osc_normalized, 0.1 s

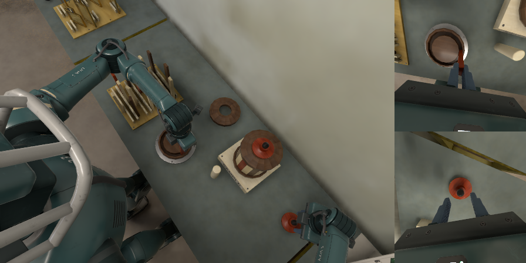R 548 -392 74, 0 0 -100, -84 -54 0, 47. L 371 60 145, 0 0 -100, 0 -100 0, 9. Base. Camera 256 -169 871, 24 30 -93, 81 -58 2

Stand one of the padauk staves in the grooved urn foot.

[0.000, 0.000, 0.000, 0.000, 0.000, 0.000, 0.14, 0.000, 0.000, 0.000, 0.000, 0.000, 0.000, 0.54, 0.000, 0.000, 0.000]
